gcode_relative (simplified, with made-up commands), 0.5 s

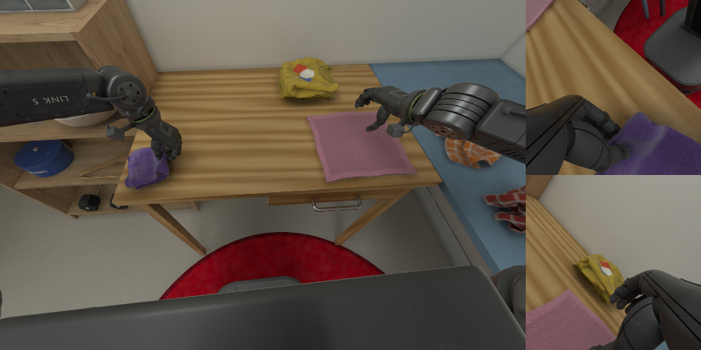R 498 -304 911, 34 7 -94, 92 18 35, 55, tips 13 5 104, 17 73 105, 4 73 105, -10 73 102, -23 74 92. L 486 226 824, 0 47 -88, 1 88 47, 2, tips 16 -31 105, 19 -47 105, 3 -45 105, -10 -41 101, -23 -42 92. Base. Head -6 57. Camera 122 -7 1264, 54 -5 -84, -10 -100 0

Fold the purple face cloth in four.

T1 G91 G1 X0.0 Y-0.3 Z-0.1 A0.0 B0.0 C0.0 S54.7
T2 G91 G1 X-0.9 Y-33.9 Z-0.5 A0.3 B0.0 C0.3 S0.0
